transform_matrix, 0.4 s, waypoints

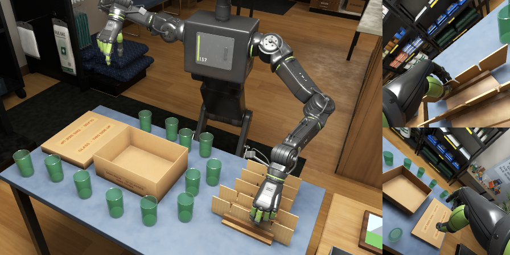R 371 -323 403, 0 0 -100, 100 0 0, 43, tips 15 7 125, 16 86 126, 6 44 74, -10 40 66, -21 39 60. L 627 354 85, 4 0 -100, -99 12 -4, 6, tips 15 -36 125, 24 -58 126, 6 -57 126, -10 -40 66, -21 -39 60. Base. Camera 1390 402 981, -75 -29 -60, -38 92 3
right matrix: 0.000 1.000 0.004 0.371 1.000 0.000 -0.004 -0.323 -0.004 0.004 -1.000 0.403; gripper: 0.043; thumb: 0.015 0.007 0.125; index: 0.016 0.086 0.126; middle: 0.006 0.044 0.074; ring: -0.010 0.040 0.066; little: -0.021 0.039 0.060
left matrix: -0.119 -0.992 0.044 0.627 -0.993 0.119 -0.003 0.354 -0.002 -0.044 -0.999 0.085; gripper: 0.006; thumb: 0.015 -0.036 0.125; index: 0.024 -0.058 0.126; middle: 0.006 -0.057 0.126; ring: -0.010 -0.040 0.066; little: -0.021 -0.039 0.060
base: 0.000 0.000 0.000

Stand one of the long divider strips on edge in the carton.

right matrix: 0.001 1.000 0.003 0.371 1.000 -0.001 -0.003 -0.323 -0.003 0.003 -1.000 0.403; thumb: 0.015 0.008 0.125; index: 0.016 0.087 0.126; ring: -0.010 0.040 0.067
left matrix: -0.118 -0.992 0.045 0.626 -0.993 0.118 -0.002 0.354 -0.003 -0.045 -0.999 0.088; gripper: 0.000; thumb: 0.015 -0.042 0.124; index: 0.024 -0.052 0.126; middle: 0.006 -0.053 0.125
